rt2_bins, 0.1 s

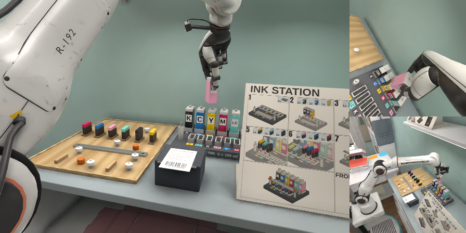R 802 -181 235, 8 -18 -98, 92 40 0, 28, tips 22 31 176, 21 97 178, 9 64 89, -15 61 80, -31 59 72. Base. Camera -72 -251 347, 93 23 -28, 24 -97 2

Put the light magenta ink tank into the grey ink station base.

0 128 109 128 128 129 115 231 128 128 128 128 128 128 128 128 128 128 128 128 128 128 128 128 128 128
